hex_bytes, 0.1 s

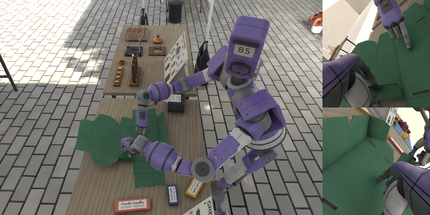R -109 1095 986, -22 97 -6, 10 -4 -99, 72, tips 12 -13 121, 18 103 125, 6 44 74, -10 40 66. L -163 1038 790, -25 97 -2, 46 10 -88, 0, tips 15 -38 106, 19 -53 107, 7 -45 63, -10 -43 56. Base. Camera 1108, 1 67 74, 100 -1 0

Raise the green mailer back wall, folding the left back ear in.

8008008008008008006837E28038018008008008008008008008008008A083F7ED82F79F7E7FFF800800800800800800800800800800800800800800800
